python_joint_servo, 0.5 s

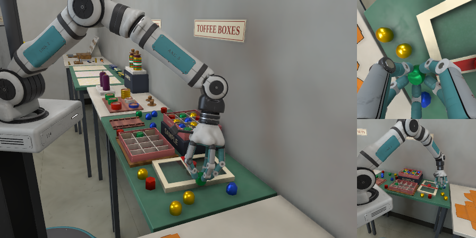R joints 4 42 83 -20 60 -30, 658 -120 62, -8 -29 -95, 79 57 -24, 28, tips 0 -23 146, 21 -7 146, 13 18 146, -13 17 146, -21 -7 146. Torso joints 605. Base. Camera 631 -783 473, -6 94 -34, 100 8 3
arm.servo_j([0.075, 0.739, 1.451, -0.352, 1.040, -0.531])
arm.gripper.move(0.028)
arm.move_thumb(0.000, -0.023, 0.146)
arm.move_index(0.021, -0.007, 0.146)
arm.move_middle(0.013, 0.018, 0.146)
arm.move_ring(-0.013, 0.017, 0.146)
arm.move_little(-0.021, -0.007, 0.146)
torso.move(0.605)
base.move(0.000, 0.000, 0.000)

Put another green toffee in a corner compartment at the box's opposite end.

arm.servo_j([-0.040, 0.481, 1.813, -0.354, 0.979, -0.390])
arm.gripper.move(0.013)
arm.move_thumb(0.000, -0.019, 0.144)
arm.move_index(0.013, -0.004, 0.143)
arm.move_middle(0.008, 0.011, 0.142)
arm.move_ring(-0.008, 0.012, 0.142)
arm.move_little(-0.014, -0.005, 0.143)
